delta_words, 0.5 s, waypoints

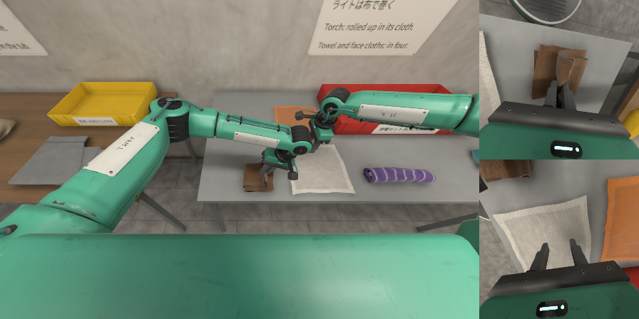R 296 516 430, -1 100 0, 0 0 100, 43. L 103 562 334, -37 93 3, -93 -37 6, 10. Base. Head 0 55. Camera 625, 0 82 57, 100 0 0

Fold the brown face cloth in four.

R right 0 L right 23 down 25 near 1 tipleft 3 close 3 B500500500
